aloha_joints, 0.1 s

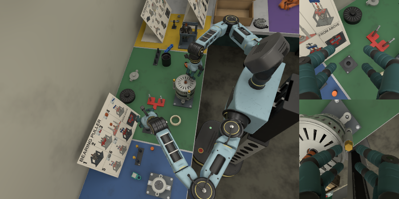R joints 84 44 -79 122 -85 97 12, 367 -111 177, -8 3 -100, -42 -91 0, 22, tips 19 -19 131, 19 19 131, -19 18 131, -19 -18 131. L joints 81 91 -75 126 -95 53 -78, 494 299 236, 61 -28 -74, -42 -91 0, 47, tips 19 32 131, 19 -32 131, -19 -32 131, -19 32 131. Torso joints 706. Base. Camera 168 585 1198, 32 -36 -88, -87 -48 -12
[1.411, 1.591, -1.316, 2.199, -1.658, 0.922, -1.354, 0.42, 0.019, 0.032, 0.131, 0.019, -0.032, 0.131, -0.019, -0.032, 0.131, -0.019, 0.032, 0.131, 1.472, 0.771, -1.383, 2.121, -1.489, 1.691, 0.215, 0.19, 0.019, -0.019, 0.131, 0.019, 0.019, 0.131, -0.019, 0.018, 0.131, -0.019, -0.018, 0.131, 0.706, 0.000, 0.000, 0.000]

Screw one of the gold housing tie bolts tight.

[1.411, 1.591, -1.316, 2.198, -1.658, 0.922, -1.354, 0.42, 0.019, 0.032, 0.132, 0.019, -0.032, 0.131, -0.019, -0.032, 0.131, -0.019, 0.032, 0.131, 1.468, 0.768, -1.376, 2.119, -1.492, 1.746, -0.367, 0.19, 0.019, -0.019, 0.131, 0.019, 0.019, 0.131, -0.019, 0.018, 0.131, -0.019, -0.018, 0.131, 0.706, 0.000, 0.000, 0.000]
